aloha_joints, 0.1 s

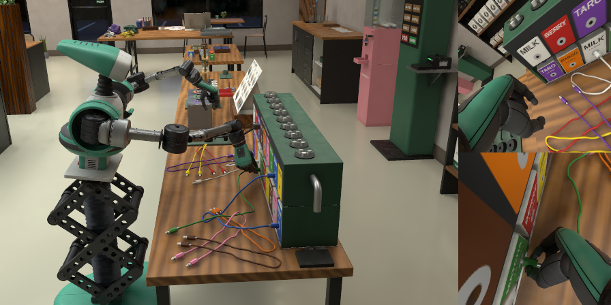R joints 87 2 -88 53 -122 81 -16, 664 20 61, 49 42 -76, -8 -85 -52, 3, tips 16 34 123, 16 58 125, 6 45 62, -11 43 56, -22 42 51. L joints 92 83 -64 122 73 -82 48, 475 328 262, 0 -1 -100, -99 -17 0, 13, tips 15 -27 124, 15 -67 126, 6 -43 74, -10 -41 66, -22 -40 59. Torso joints 230. Base. Camera 455 -1890 875, 5 93 -36, 100 -5 -2
[1.606, 1.442, -1.116, 2.128, 1.268, -1.438, 0.838, 0.14, 0.015, -0.027, 0.124, 0.015, -0.067, 0.126, 0.006, -0.043, 0.074, -0.010, -0.041, 0.066, -0.022, -0.040, 0.059, 1.519, 0.043, -1.529, 0.929, -2.130, 1.409, -0.272, 0.03, 0.016, 0.034, 0.123, 0.016, 0.058, 0.125, 0.006, 0.045, 0.062, -0.011, 0.043, 0.056, -0.022, 0.042, 0.051, 0.230, 0.000, 0.000, 0.000]

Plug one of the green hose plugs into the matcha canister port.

[1.606, 1.438, -1.117, 2.122, 1.266, -1.438, 0.837, 0.14, 0.015, -0.027, 0.124, 0.015, -0.066, 0.126, 0.006, -0.043, 0.074, -0.010, -0.041, 0.066, -0.021, -0.040, 0.059, 1.521, 0.014, -1.526, 0.868, -2.125, 1.402, -0.291, 0.00, 0.023, 0.064, 0.110, 0.022, 0.026, 0.108, 0.006, 0.045, 0.062, -0.011, 0.043, 0.055, -0.022, 0.041, 0.051, 0.230, 0.000, 0.000, 0.000]
